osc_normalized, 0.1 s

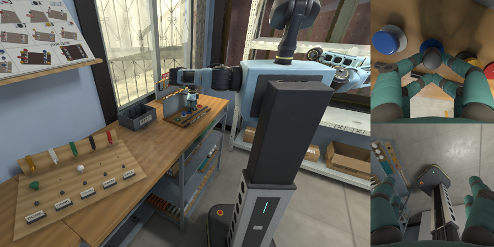R 347 -300 271, 0 0 -100, -68 -73 0, 112, tips 19 -66 131, 19 66 131, -19 66 131, -19 -66 131. L 522 355 60, 0 0 -100, 95 -31 0, 21, tips 19 18 131, 19 -19 131, -19 -6 126, -19 5 126. Base. Camera -707 369 676, 85 2 -52, 3 -100 0

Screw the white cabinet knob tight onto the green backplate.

[0.000, 0.000, 0.000, 0.000, 0.000, 0.000, -1.00, 0.000, 0.000, 0.000, 0.000, 0.000, 0.000, 0.000, 0.000, 0.000, 0.000, 0.000, 0.000, -0.016, 0.017, 0.000, 0.000, 0.001, -0.349, 0.89, 0.000, 0.000, 0.000, 0.000, 0.000, 0.000, 0.000, 0.000, 0.000, 0.000, 0.000, 0.000, 0.000, 0.000, 0.000]
